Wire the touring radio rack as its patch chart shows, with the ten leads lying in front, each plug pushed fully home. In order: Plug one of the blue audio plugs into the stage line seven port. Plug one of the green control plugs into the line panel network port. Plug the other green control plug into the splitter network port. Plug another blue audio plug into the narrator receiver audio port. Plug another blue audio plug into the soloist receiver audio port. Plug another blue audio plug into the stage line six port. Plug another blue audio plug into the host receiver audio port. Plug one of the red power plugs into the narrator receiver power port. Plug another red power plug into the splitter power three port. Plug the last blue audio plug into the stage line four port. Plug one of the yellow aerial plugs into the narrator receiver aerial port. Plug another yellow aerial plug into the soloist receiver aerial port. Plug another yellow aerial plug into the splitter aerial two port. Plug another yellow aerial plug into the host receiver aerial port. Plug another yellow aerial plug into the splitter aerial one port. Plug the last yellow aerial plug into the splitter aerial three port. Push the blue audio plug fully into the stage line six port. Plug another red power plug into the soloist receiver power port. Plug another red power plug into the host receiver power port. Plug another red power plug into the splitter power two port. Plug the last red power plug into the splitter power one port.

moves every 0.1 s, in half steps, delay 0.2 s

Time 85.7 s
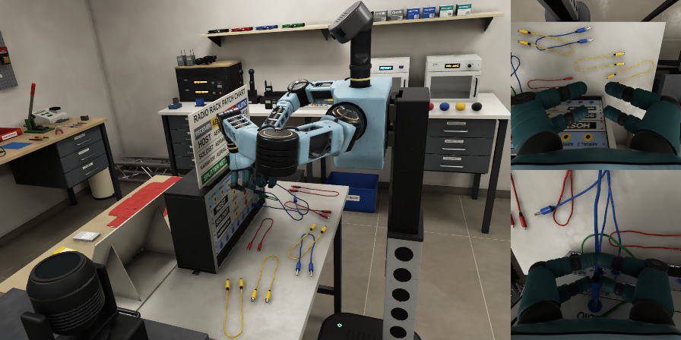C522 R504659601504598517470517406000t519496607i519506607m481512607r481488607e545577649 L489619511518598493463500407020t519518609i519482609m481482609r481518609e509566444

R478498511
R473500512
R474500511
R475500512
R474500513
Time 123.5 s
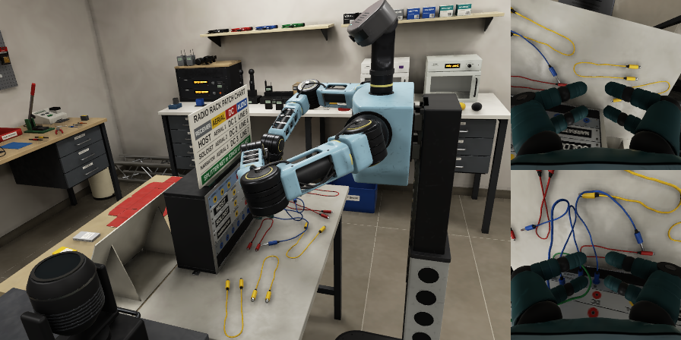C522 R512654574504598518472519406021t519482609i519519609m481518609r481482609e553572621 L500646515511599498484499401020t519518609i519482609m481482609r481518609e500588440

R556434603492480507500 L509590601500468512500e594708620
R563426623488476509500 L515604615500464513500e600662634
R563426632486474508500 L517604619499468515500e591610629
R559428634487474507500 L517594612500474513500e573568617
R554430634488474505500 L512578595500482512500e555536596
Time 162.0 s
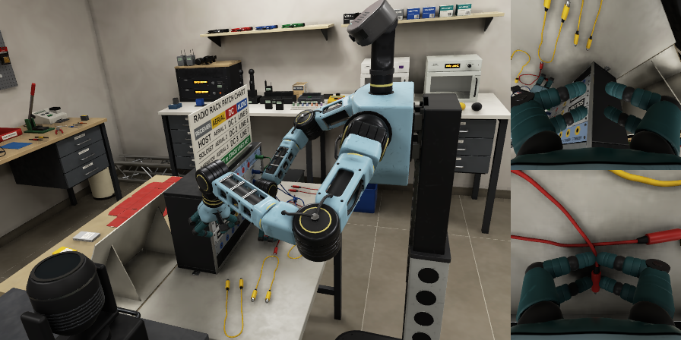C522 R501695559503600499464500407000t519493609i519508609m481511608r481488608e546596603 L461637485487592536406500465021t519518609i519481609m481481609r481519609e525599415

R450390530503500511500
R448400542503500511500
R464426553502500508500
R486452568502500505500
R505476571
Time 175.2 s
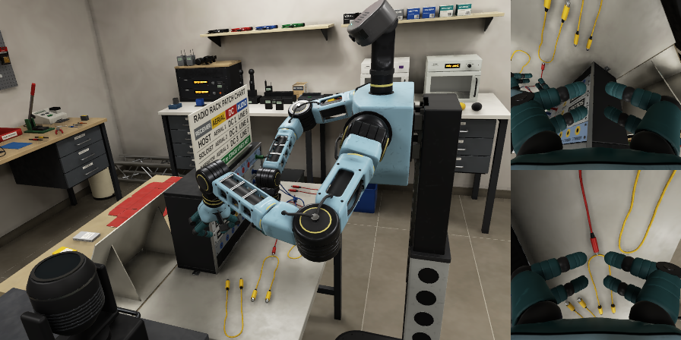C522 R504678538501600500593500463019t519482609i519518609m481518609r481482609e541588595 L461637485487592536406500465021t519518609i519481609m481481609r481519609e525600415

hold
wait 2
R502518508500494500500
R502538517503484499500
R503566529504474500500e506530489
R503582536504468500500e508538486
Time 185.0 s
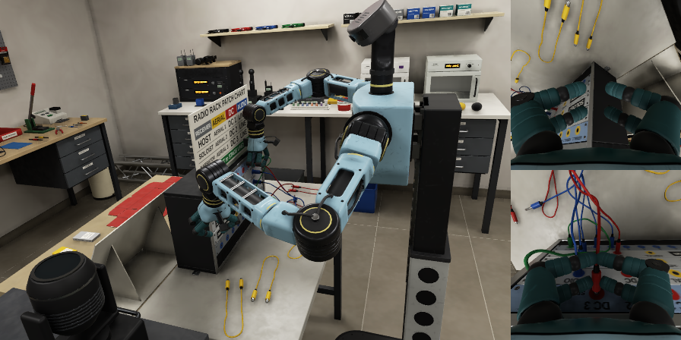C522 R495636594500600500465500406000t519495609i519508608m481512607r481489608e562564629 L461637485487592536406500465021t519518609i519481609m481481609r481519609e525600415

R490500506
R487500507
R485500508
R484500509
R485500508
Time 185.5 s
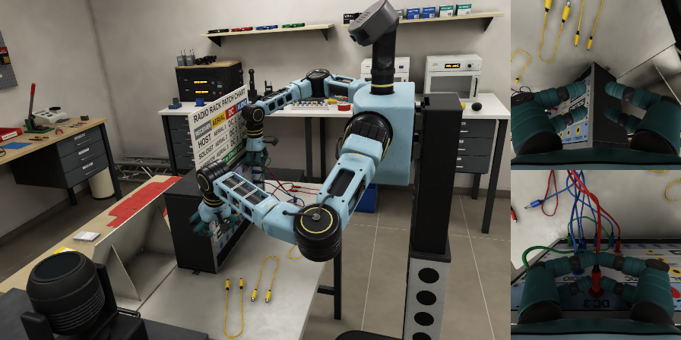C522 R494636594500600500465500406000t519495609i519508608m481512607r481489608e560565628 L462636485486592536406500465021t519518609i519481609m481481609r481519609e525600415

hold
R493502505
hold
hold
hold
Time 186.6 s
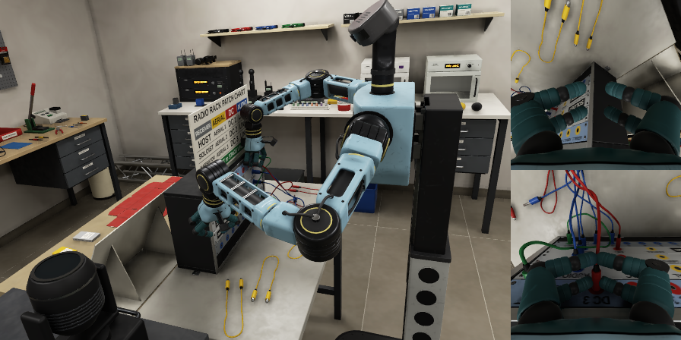C522 R493636595500600500465500406000t519495609i519508608m481511607r481489608e560565628 L461637485487592536406500465021t519518609i519481609m481481609r481519609e525600415

hold
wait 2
Rt500501498i500497497m500497498r500504497
Rt500493500i500504500m500502501r500498500
Rt500488501i500509501m500506502r500494501
Rt500489501i500510501m500506502r500494501
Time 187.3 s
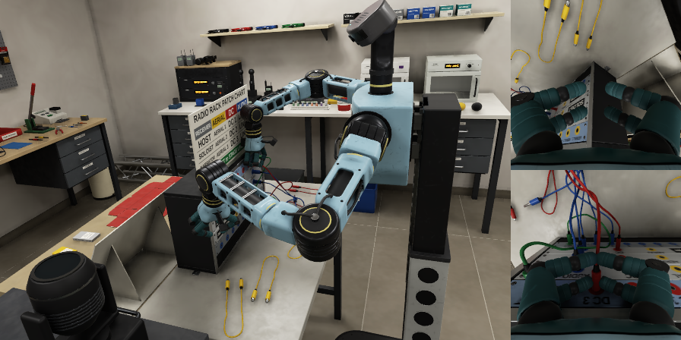C522 R493636595500600500465500406000t519494608i519508608m481512607r481489608e560565628 L461637485487592536406500465021t519518609i519481609m481481609r481519609e526600415

Rr500495500
Rt500498500i500503500r500498500
hold
hold
R505490498e497488496
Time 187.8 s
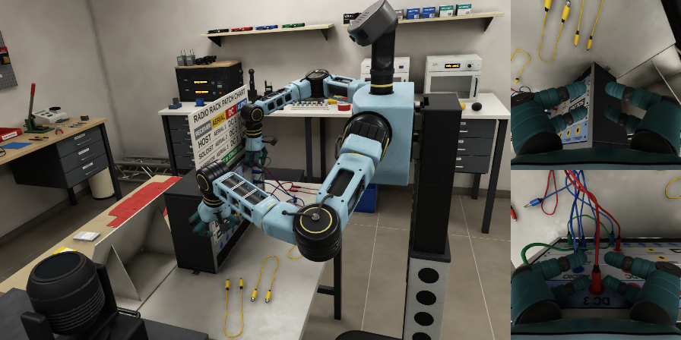C522 R493636595500600500465500406019t519482609i519517609m481518609r481482609e561565628 L462637485487592536406500465021t519518609i519481609m481481609r481519609e525600415

R510480499
R518466496
R529458493
R549458490
R570466488
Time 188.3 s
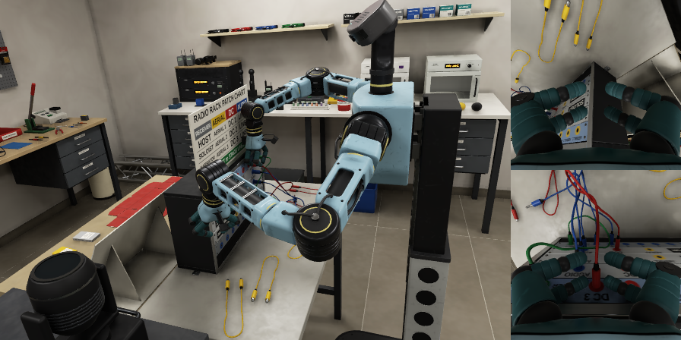C522 R495632594500600500465500406019t519482609i519517609m481518609r481482609e562562629 L461637485487592536406500465021t519518609i519481609m481481609r481519609e526600415

R595488493500506500500
R613510498498512499500
R621534504499522497500e576510544
R621550509499530497500e580516541
R612556508499530497500e573520533
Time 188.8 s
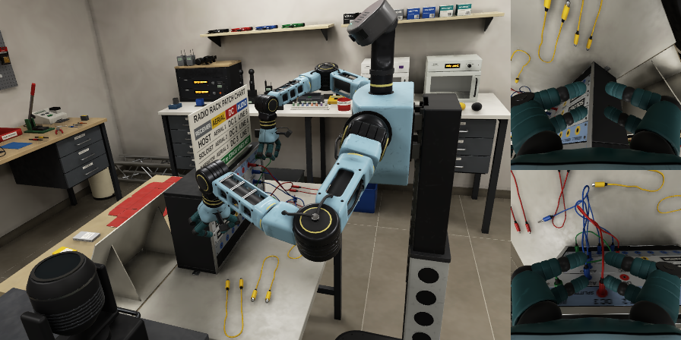C522 R512629593499600500461500408019t519482609i519517609m481518609r481482609e576561638 L461637485487592536406500465021t519518609i519481609m481481609r481519609e526600415

R596552507499524497500e565522526
R574538506499514497500
R553526506
R537518504
R524512502
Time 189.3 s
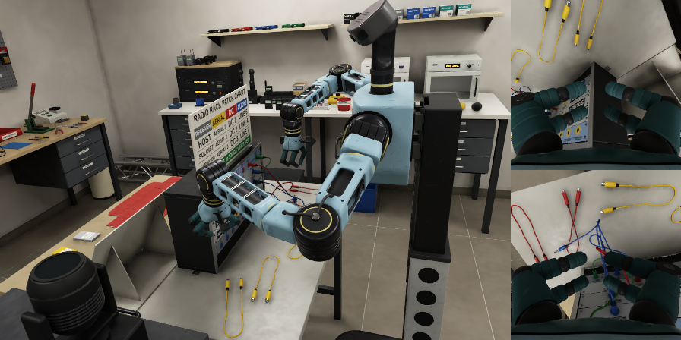C522 R532639594500600500446500416019t519482609i519517609m481518609r481482609e589565643 L462636485487592536406500465021t519518609i519481609m481481609r481519609e525600415

R515506501
hold
hold
hold
hold
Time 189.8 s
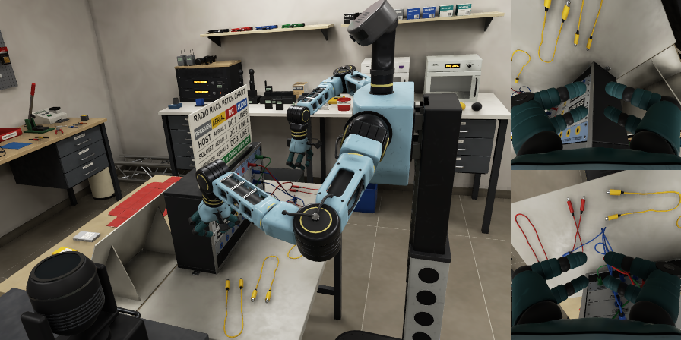C522 R536641595501600500446500416019t519482609i519517609m481518609r481482609e591566644 L462637485487592536406500465021t519518609i519481609m481481609r481519609e525600415

hold
hold
R503502499
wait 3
R502510513
R503524529500504500500
R500548555500522500500
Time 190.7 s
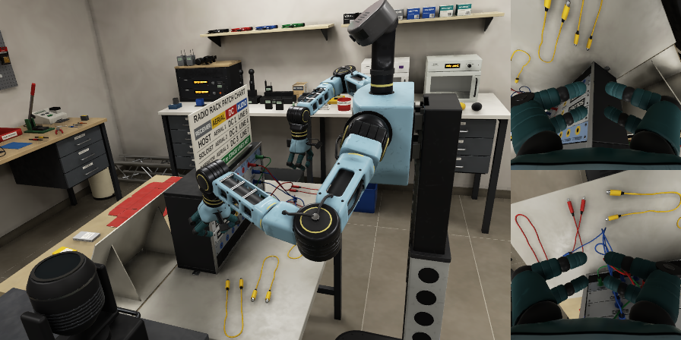C522 R536641595501600500446500416019t519482609i519517609m481518609r481482609e591566644 L462637485487592536406500465021t519518609i519481609m481481609r481519609e525600415

R497568576499544502500
R494584590501574503500
R491590595502598501500e514526503
R489594599502612501500e503522499
R488592601502612501500
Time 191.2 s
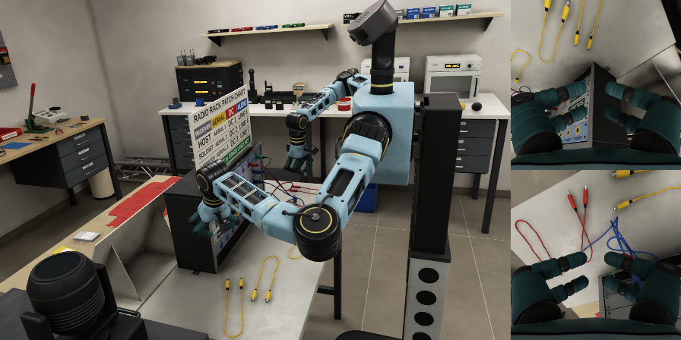C522 R535654608500600499424500435019t519482609i519517609m481518609r481482609e597572645 L462636485486592536406500465021t519518609i519481609m481481609r481519609e525600415

R489586596504596502500
R491574588504574502500
R497558569503544504500
R500542550501522503500
R501526532
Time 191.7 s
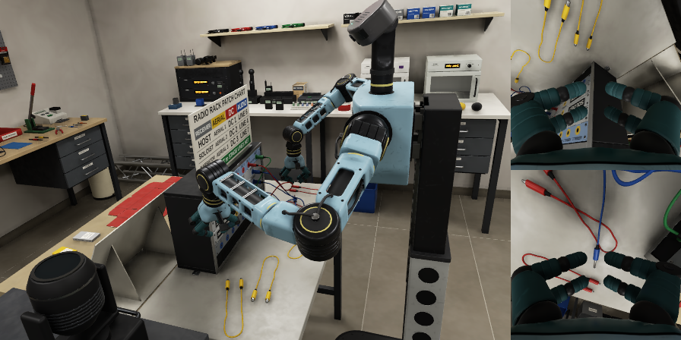C522 R532673628501600500400501500019t519482609i519517609m481518609r481482609e595577645 L462637485486592536406500465021t519518609i519481609m481481609r481519609e525600415

R500516521
hold
R503504504
hold
R502500501
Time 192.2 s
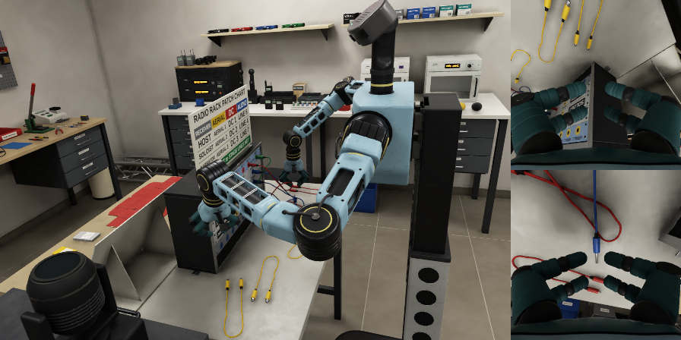C522 R532678634500600500400500506019t519482609i519517609m481518609r481482609e594578644 L462636485486592536406500465021t519518609i519481609m481481609r481519609e525600415

hold
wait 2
R502518492
R500538484497498501500
R499566472496498500500
R498582467496498500500
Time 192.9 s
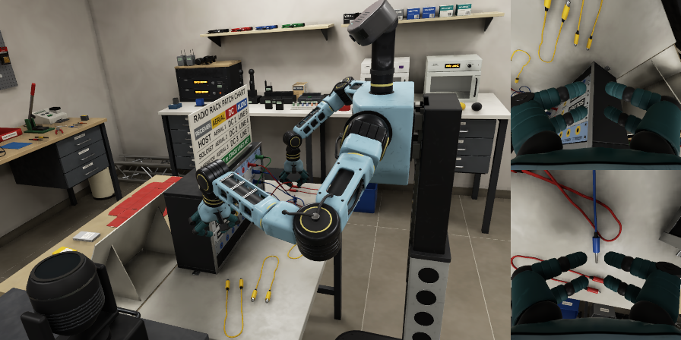C522 R532679634500600500400500506019t519482609i519517609m481518609r481482609e593579644 L462636485486592536406500465021t519518609i519481609m481481609r481519609e525600415

R499578472496498500500e457536483
R501564482e463530484
R502542492e481522489
R502526496e492518493
R503514499e502516496
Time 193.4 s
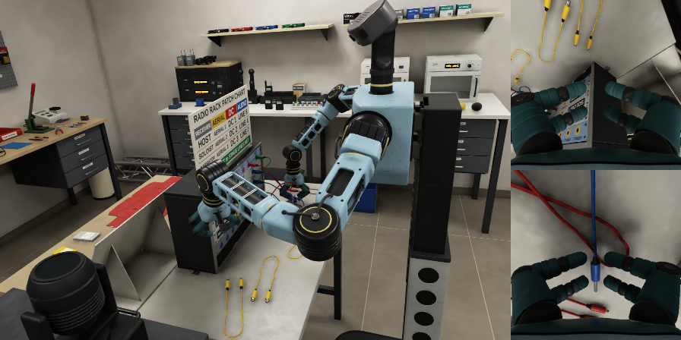C522 R531695629501600497400501504019t519482609i519517609m481518609r481482609e585586641 L461637485486592536406500465021t519518609i519481609m481481609r481519609e525600415

R501506498e505512498
R502502492
R501500485
R501502485
hold
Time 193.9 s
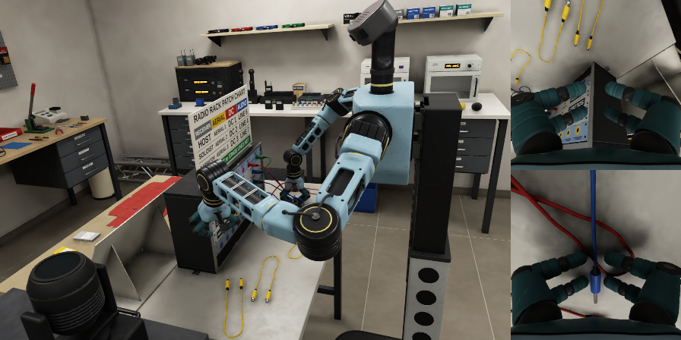C522 R531697628500600497400500504019t519482609i519517609m481518609r481482609e585589641 L462636485486592536406500465021t519518609i519481609m481481609r481519609e525600415

R502504496m500499500
R503506499
Rm500500501
hold
hold
hold
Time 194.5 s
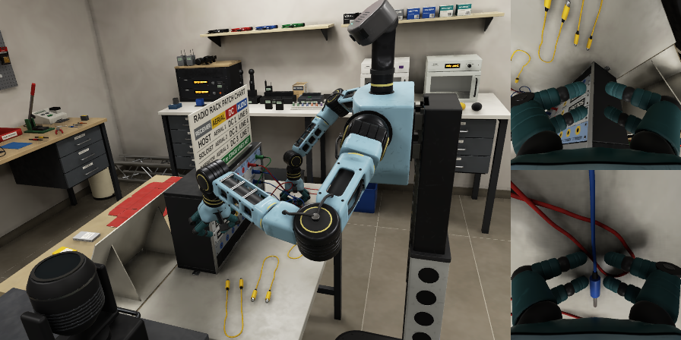C522 R531698627500600497400500504019t519482609i519517609m481517608r481483609e585589640 L462637485486592536406500465021t519518609i519481609m481481609r481519609e525600415

R503504499493500501500t500505500i500495500m500496501r500505500
R504502497488500500500
R504502497488500500500t500505500i500495500m500501501
R504500500t500505500i500495500
R504492500t500505500i500495500r500499501
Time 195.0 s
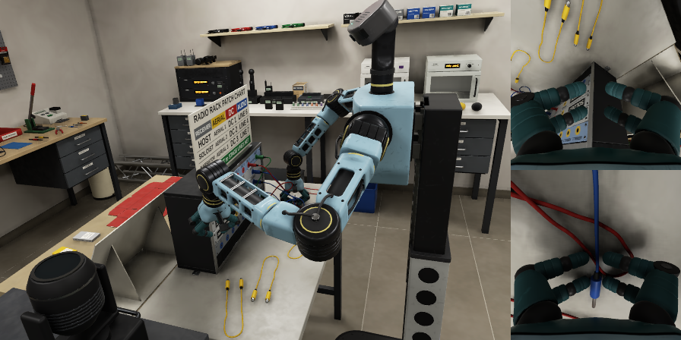C522 R531697626500600494400500504011t519487609i519514609m481515608r481486608e586589641 L462637485487592536406500465021t519518609i519481609m481481609r481519609e525600415

R503480499t500505500i500495500
R505470496502500501500t500505500i500495500
R507464492503500499500t500505500i500495500
R512458486505500498500t500506499i500494499
R513452484507498499500t500504497i500495496m500496498r500504498
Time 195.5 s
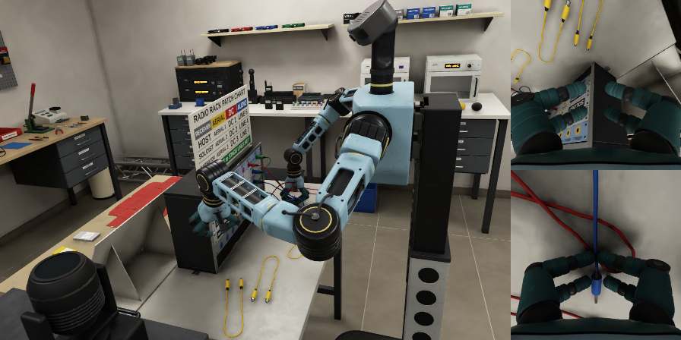C522 R532694626499600492400500504000t519493610i519508610m481517609r481486609e588587642 L461637485487592536406500465021t519518609i519481609m481481609r481519609e525600415

R515454485t500509491i500487488m500487492r500513491
R511462488504498500500t500513486i500480480m500481485r500519484
R509478491503500499500t500514486i500479480m500482486r500517485
R505490496m500489493r500510493
hold
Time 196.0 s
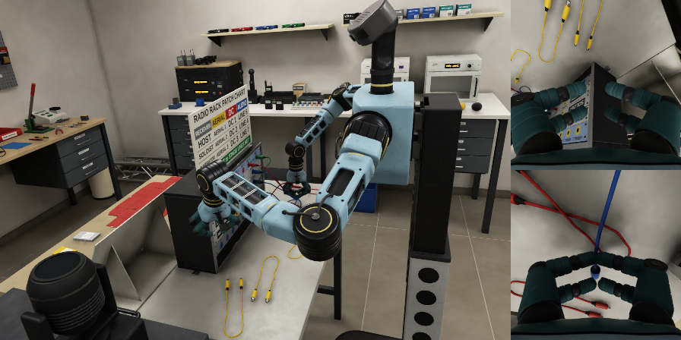C522 R534685623500600496400500503000t519495609i519506608m481507602r481496602e592583643 L462636485487592536406500465021t519518609i519481609m481481609r481519609e525600415

Rt500514488
Rm500490492r500510492
hold
hold
hold
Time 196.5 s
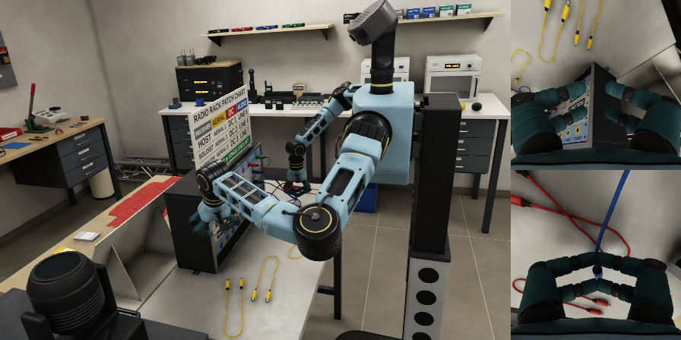C522 R534685623500600497400500503000t519495609i519506608m481506604r481496603e592583643 L462637485487592536406500465021t519518609i519481609m481481609r481519609e525600415

hold
R528476506504500500500
R557458513507500499500
R584464521
R593488521
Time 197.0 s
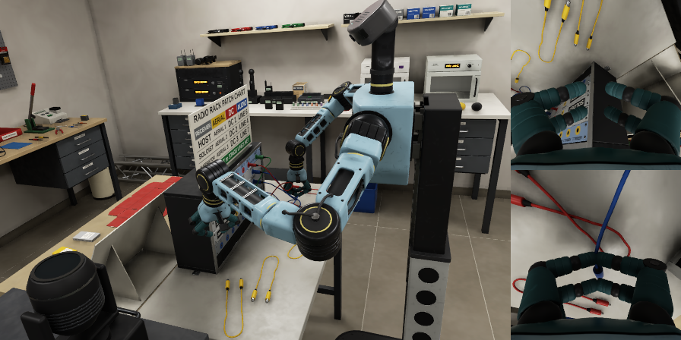C522 R536683624500600498400500503000t519495609i519506608m481506604r481496603e597581644 L461637485487592536406500465021t519518609i519481609m481481609r481519609e525600415

R572522510
R540548494500500500500
R511558479
R498554474
R496544473
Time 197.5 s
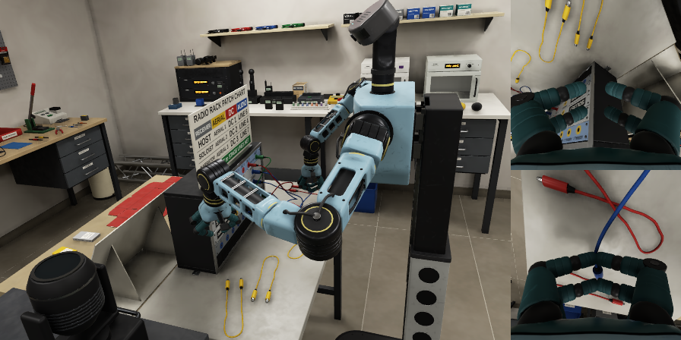C522 R551685626500600500400500503000t519495609i519506608m481506604r481496603e606582645 L462636485486592536406500465021t519518609i519481609m481481609r481519609e525600415

R499534477
R502522483
hold
hold
Rt500513489i500482484m500491493r500509493
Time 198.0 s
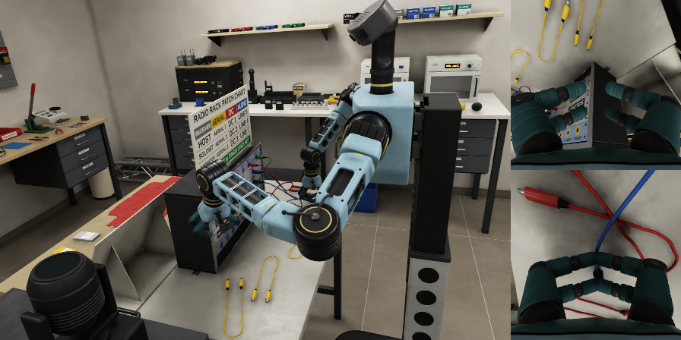C522 R550693621500600500400500503000t519495609i519506608m481506604r481496603e600585644 L462636485486592536406500465021t519518609i519481609m481481609r481519609e525600415

Rt500511492i500485488m500494496r500506496
Rt500508494i500489492m500498499r500502499
Rt500508495i500489493m500499500r500502500
Rm500498499
Rt500508494i500488492
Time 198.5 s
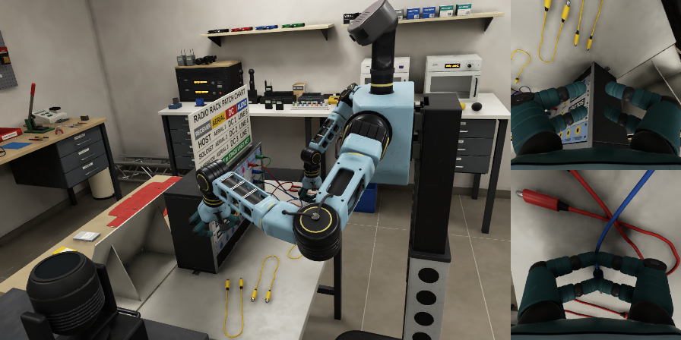C522 R550693621500600500400500503000t519495609i519506609m481507605r481496604e600585644 L462636485486592536406500465021t519518609i519481609m481481609r481519609e525600415

Rr500503498
Rt500505495i500492493m500499499r500500499
Rt500496498i500502497m500505502r500494502
Rt500489499i500510499m500509504r500488504
Rt500488500i500512500m500510504r500488504
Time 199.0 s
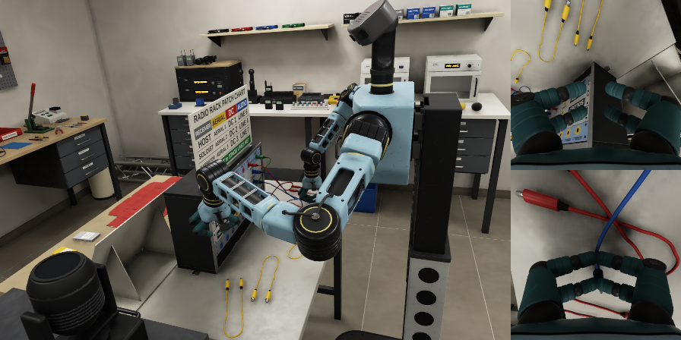C522 R550693621500600500400500503000t519495610i519506610m481508605r481495605e600585644 L462637485486592536406500465021t519518609i519481609m481481609r481519609e525600415

Rt500489500i500511500
Rt500495500i500505500
Rt500499500m500501500
hold
hold
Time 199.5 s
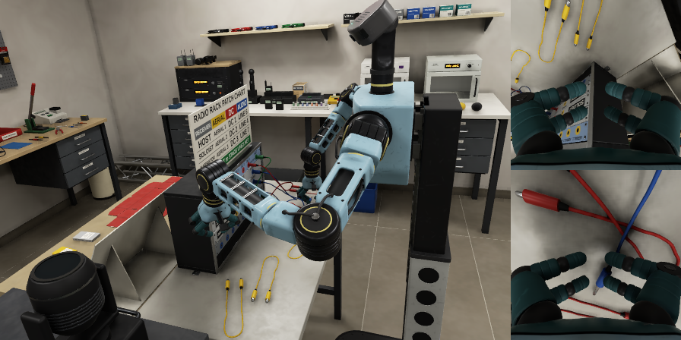C522 R550693621500600500400500503022t519481609i519519609m481518609r481483609e601585644 L462636485486592536406500465021t519518609i519481609m481481609r481519609e525600415

hold
hold
hold
R493500501500516500500
R486500501500532500500
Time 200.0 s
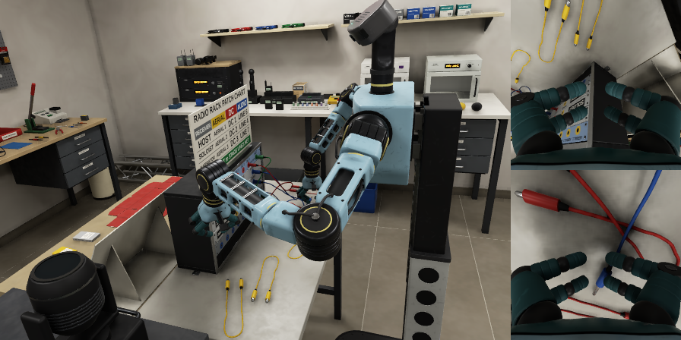C522 R550693621500600500400500503021t519482609i519519609m481518609r481482609e601585644 L462636485486592536406500465021t519518609i519481609m481481609r481519609e525600415

R476498503500548500500
R473500504502554501500
R477510504502544501500
R487520502500528500500
R495522502500514500500
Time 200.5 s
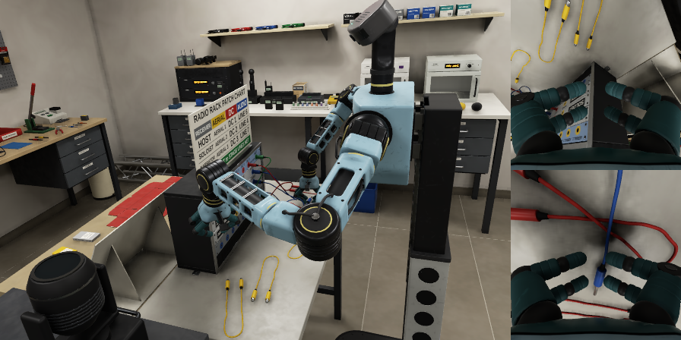C522 R546693622500600500405500530021t519482609i519519609m481518609r481482609e597587643 L462637485486592536406500465021t519518609i519481609m481481609r481519609e525600415

R500518500
R503512499
R502510501
R502508501
hold
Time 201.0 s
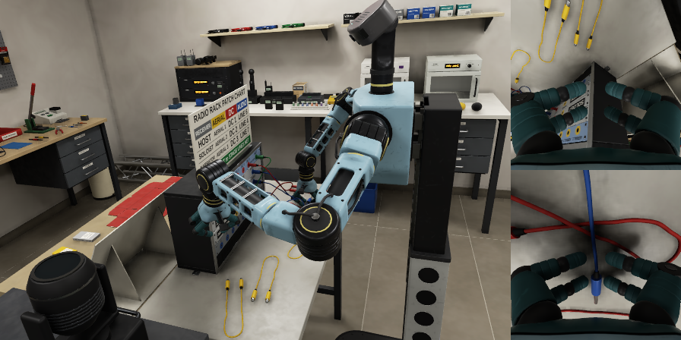C522 R544697622500600500408500539021t519482609i519519609m481518609r481482609e595589643 L462636485486592536406500465021t519518609i519481609m481481609r481519609e525600415

R503506499
hold
Ri500499501
Rm500501501
Rr500499501
Rt500500501
Rt500504501i500495501m500496501r500504501
hold
Rt500505500m500495500r500505500
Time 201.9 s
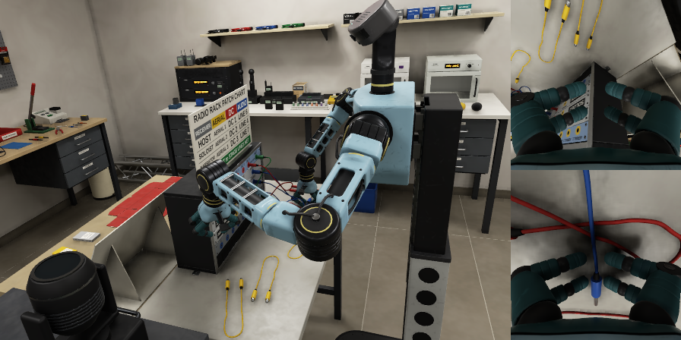C522 R544698622500600500408500539019t519482609i519517609m481518609r481482609e595589643 L462637485486592536406500465021t519518609i519481609m481481609r481519609e525600415

Rt500505500i500495500m500495500r500505500
Rt500505500i500495500m500501500r500499500
Rt500505500m500501500
Rt500505500i500495500
Rt500504501i500496501
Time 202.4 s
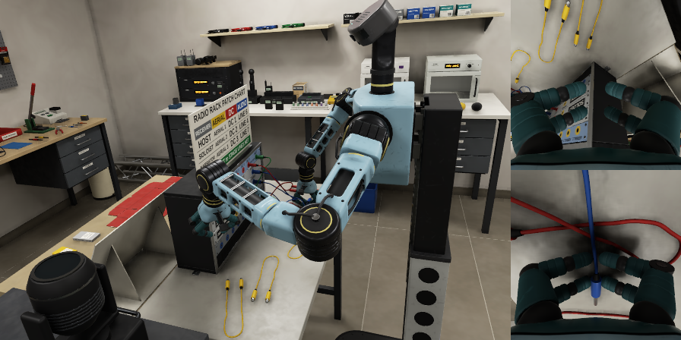C522 R544698622500600500408500539003t519490608i519510608m481514609r481486608e595589643 L462637485486592536406500465021t519518609i519481609m481481609r481519609e525600415

Rt500501499i500497499m500497499r500503499
Rt500507494i500489491m500488492r500512492
Rt500511489i500482484m500482485r500519485
Rt500513489i500481483m500481484r500519484
R502496501t500512490
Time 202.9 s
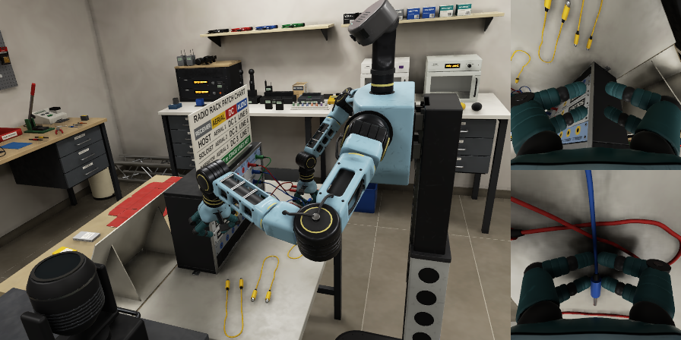C522 R544698622500600500408500539000t519492608i519508608m481513608r481487608e595590643 L462637485487592536406500465021t519518609i519481609m481481609r481519609e525600415

R503484499
R503464499500498500500
R505444496
R509428484500490500500e527466510
R517418464500478500500
